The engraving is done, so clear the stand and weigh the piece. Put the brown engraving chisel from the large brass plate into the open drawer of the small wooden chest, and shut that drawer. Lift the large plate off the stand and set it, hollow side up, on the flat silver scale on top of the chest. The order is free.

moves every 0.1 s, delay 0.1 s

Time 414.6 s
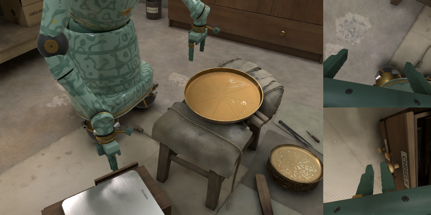C538 R457710421515595474549470418015e420594446 L545664567501600500447500415110e515583625

R502502496
hold
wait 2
R501503498
R502503496
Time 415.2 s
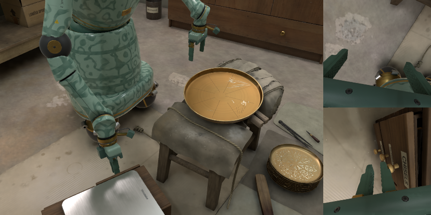C538 R458710419515595474549470418015e420594446 L545664567501600500447500415110e515583625

R503503496
R503503496
R503503496
R503503495
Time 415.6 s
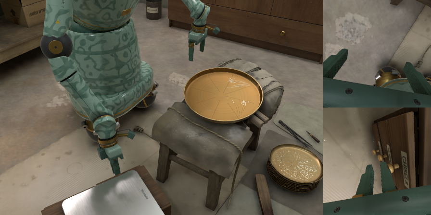C538 R459710418515595474549470418015e422594445 L545664567501600500447500415110e515583625

R503503495
R503503494
R500503499
hold
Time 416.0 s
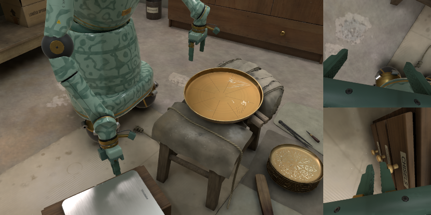C538 R459710417515595474549470418013e422594444 L545664567501600500447500415110e515583625

hold
hold
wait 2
R496495507
R492485515499500499500
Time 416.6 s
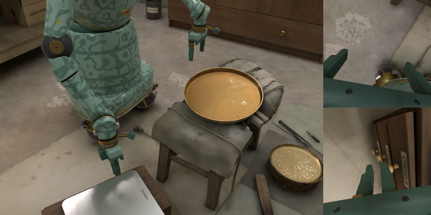C538 R458709418515595474549470418015e420594445 L545664567500600500447500415110e515583625

R492469515497498496500
R497458509495497493500
R499469504496497494500e463479494
R500489501e486486487
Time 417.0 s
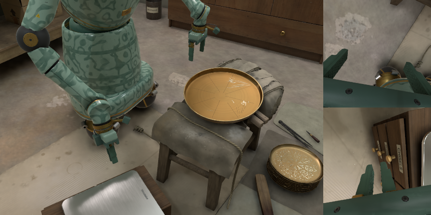C538 R456694423522593469549462421015e403586445 L545664567501600500447500415110e515583625

R501501500e498491484
R501500501500500500519e498491485
R506482506498498496500e485485491
R513462513495495491500e470480499
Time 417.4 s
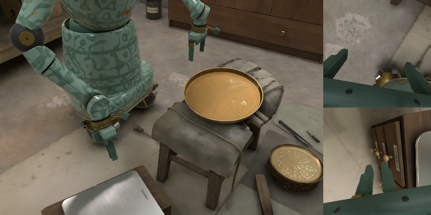C538 R457691424525591468549460423034e402583439 L545664567500600500447501416110e515583625

R522456523492494488500e468484510
R530462530491494487500
R536470535492494487500
R538476539492494487500
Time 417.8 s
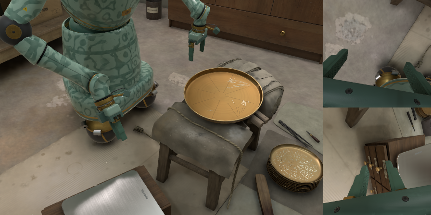C538 R468674435543582461547443432034e394581445 L545664567501600500447500415110e515583625

R540479541492494488500
R540479541492494488500
R539479541492494488500e504511529
R539480542492494488500
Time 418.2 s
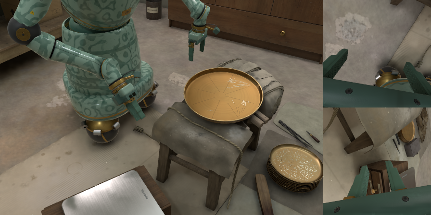C538 R485665452559568457542428444034e396587459 L545664567501600500447500415110e515583625

R539480541492494488500
R538480541493494488500
R538479541493494488500
R539480542493494488500e518510521
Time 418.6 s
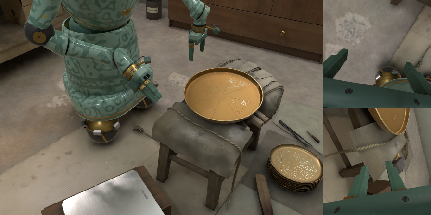C538 R501656469573552456533416456034e403593470 L545664567501600500447500415110e515583625

R538485541493494490500
R537492540495495492500
R536502537497497494500e531511520
R533509533498498497500e536511512
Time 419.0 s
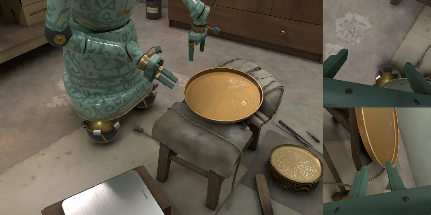C538 R517651486581539457524409465034e417598479 L544664567501600500447500415110e515583625

R527512525e532507508
R519511517500499500500e523504506
R510508510e511501504
hold
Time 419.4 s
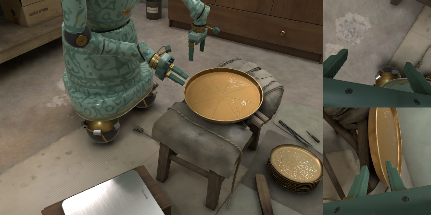C538 R526655494582537457524409467034e429601481 L545664567500600500447500415110e515583625

R501502500
hold
hold
hold
R504504494500500499500
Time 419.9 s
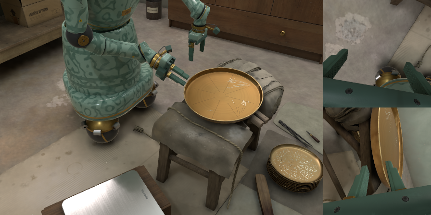C538 R526655494582537457524409466034e429601481 L545664567501600500447500415110e515583625

R509507489
R512508488499500499500
R514508490
R515508492
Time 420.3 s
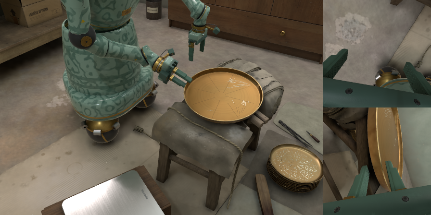C538 R530657489583536457522408467034e433601479 L545664567501600500447500415110e515583625

R515508493
R514508493
R513507494
R508505497
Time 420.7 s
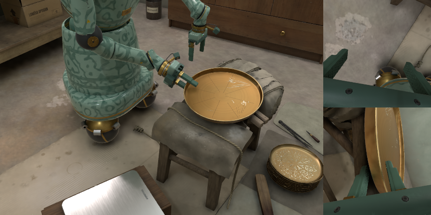C538 R535659487583536457523408467033e438601479 L544664567501600500447500416110e515583625

R507505496501500500467
L501502499
hold
R507504496500500499500
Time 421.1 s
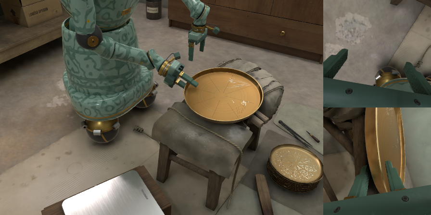C538 R535660487582537457524409466026e438601479 L544664567501600500447500415110e515583625

hold
R506503496 L501502500
hold
hold
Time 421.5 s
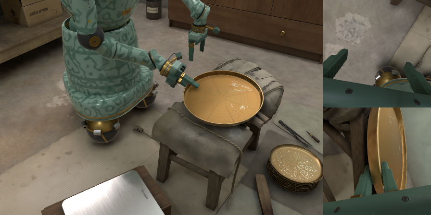C538 R537659486583536457523409467019e439601479 L545664567501600500447500415110e515583625

R500499497
R500491496
R500479494
R501469494
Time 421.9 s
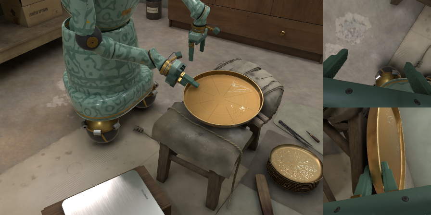C538 R536655485582538457524409466019e436601477 L545664567500600500447500416110e515583625

R502465492
R503462491e483499490
R505463490e486499491
R506467490
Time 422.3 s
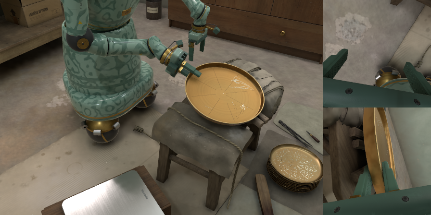C538 R537640481582538458524409466021e430601474 L545664567500600500447500415110e515583625

R507470490
R507473491499500499500
R505474494
R503473496
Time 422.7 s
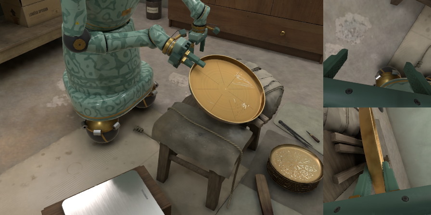C538 R539629478581540458527410465022e429601473 L545664567500600500447500415110e515583625

R501470496
R497472493497501496500
R489479485497503497500e484497492
R481487476497504497500e477495487
